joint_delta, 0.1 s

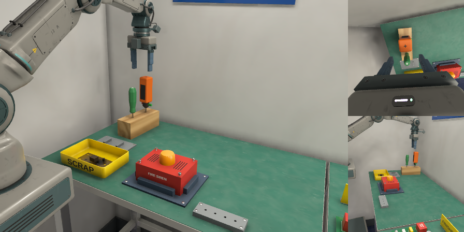R joints 6 48 10 54 -7 79 13, 718 -18 271, 1 0 -100, -19 -98 0, 70. Torso joints 548. Base. Camera -272 -551 486, 87 34 -35, 38 -93 4

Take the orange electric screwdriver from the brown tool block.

R497538496463499499500500 B500500500
